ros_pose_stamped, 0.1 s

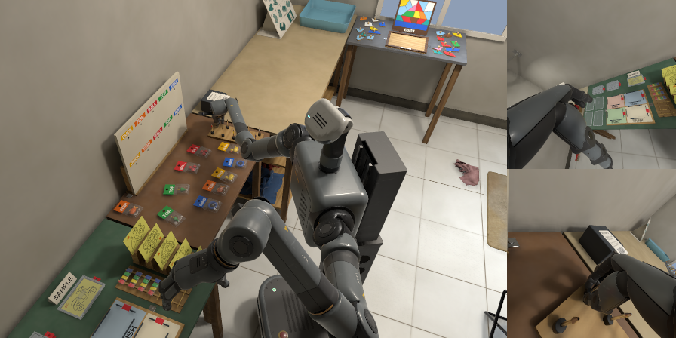R 357 -832 812, 0 -5 -100, -9 -99 5, 7, tips 17 35 123, 25 59 125, 6 59 125, -13 54 121. L 467 387 1355, 0 0 -100, -100 0 0, 96, tips 17 13 122, 29 -106 123, 6 -107 125, -18 -107 121. Base. Camera 414 778 2098, -11 -69 -71, -99 15 1
right_pose: {position: {x: 0.3565, y: -0.8319, z: 0.8125}, orientation: {x: 0.999, y: -0.047, z: 0.003, w: 0.026}}
right_gripper: {position: 0.0072}
right_thumb: {thumb_x: 0.0166, thumb_y: 0.0354, thumb_z: 0.1230}
right_index: {index_x: 0.0246, index_y: 0.0591, index_z: 0.1247}
right_middle: {middle_x: 0.0056, middle_y: 0.0589, middle_z: 0.1247}
right_ring: {ring_x: -0.0132, ring_y: 0.0538, ring_z: 0.1214}
left_pose: {position: {x: 0.4669, y: 0.3868, z: 1.3550}, orientation: {x: 0.707, y: -0.707, z: 0.000, w: 0.000}}
left_gripper: {position: 0.0960}
left_thumb: {thumb_x: 0.0168, thumb_y: 0.0126, thumb_z: 0.1220}
left_index: {index_x: 0.0291, index_y: -0.1060, index_z: 0.1235}
left_middle: {middle_x: 0.0056, middle_y: -0.1069, middle_z: 0.1246}
left_ring: {ring_x: -0.0180, ring_y: -0.1070, ring_z: 0.1210}
base: {forward: 0.0000, left: 0.0000, turn_left: 0.000}

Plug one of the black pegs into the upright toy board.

right_pose: {position: {x: 0.3566, y: -0.8320, z: 0.8173}, orientation: {x: 0.999, y: -0.047, z: 0.003, w: 0.026}}
right_gripper: {position: 0.0000}
right_thumb: {thumb_x: 0.0180, thumb_y: 0.0464, thumb_z: 0.1193}
right_index: {index_x: 0.0236, index_y: 0.0511, index_z: 0.1217}
right_middle: {middle_x: 0.0056, middle_y: 0.0538, middle_z: 0.1226}
right_ring: {ring_x: -0.0132, ring_y: 0.0528, ring_z: 0.1214}
